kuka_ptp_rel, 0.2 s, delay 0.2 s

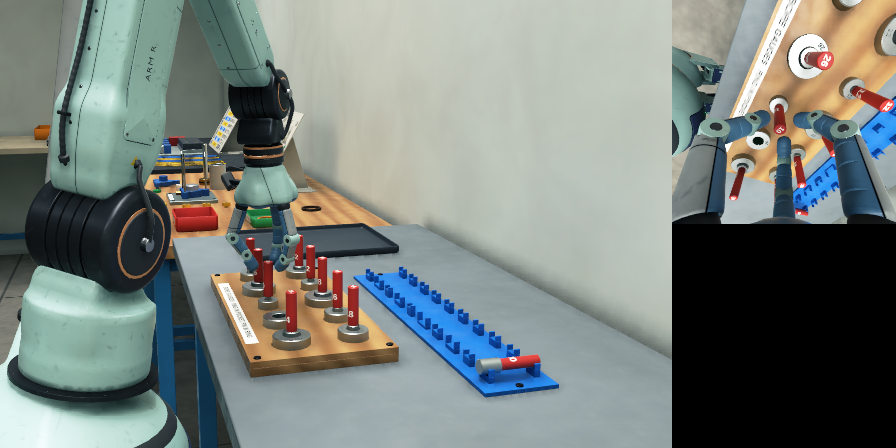R joints -50 -1 133 -13 41 59, 208 244 84, 5 2 -100, 100 0 5, 30, tips 0 -26 146, 18 10 146, -19 11 146. Torso joints 243. Base. Camera -10 -887 380, 27 94 -20, 96 -27 0

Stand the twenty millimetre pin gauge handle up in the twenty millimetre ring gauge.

PTP_REL {A1 8.21, A2 0.63, A3 -2.70, A4 4.88, A5 4.16, A6 -11.54}
GRIP(31.5)
